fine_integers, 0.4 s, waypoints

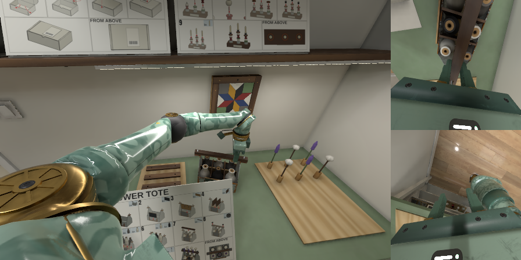R 312 -454 1041, 1 -2 -100, -100 8 -1, 48. L 590 234 985, 0 0 -100, 87 50 0, 21. Base. Head 42 34. Camera 109 59 1464, 62 56 -56, 67 -74 0
31224,-45375,104068,21210,-23019,362,4831,59044,23438,98541,15759,27152,-66,2103,0,0,0,7344,5937

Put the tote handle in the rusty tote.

31221,-45363,104081,21209,-23020,366,4884,59058,23427,98505,15762,27156,-71,4497,-5,-2,-2,7341,5937
